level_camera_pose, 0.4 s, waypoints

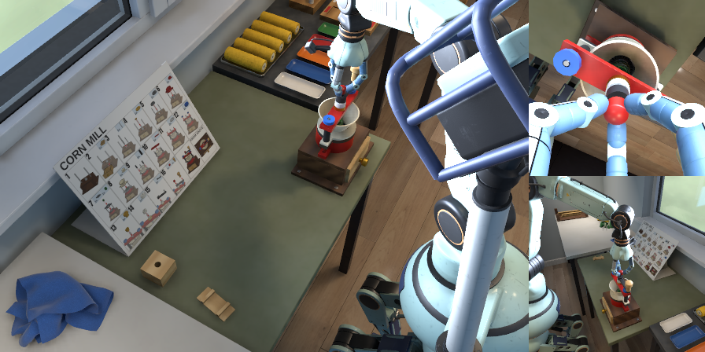R 197 917 1016, -3 100 -6, 51 6 86, 17, tips 0 -17 146, 14 8 146, -14 8 146. Base. Camera 1190, 0 78 62, 100 0 0
R549729504497600494551506586017t500500500i500500500m500500500 B500500500

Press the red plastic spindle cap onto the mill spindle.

R549731504497600493551507586002t500507497i492495496m510494495
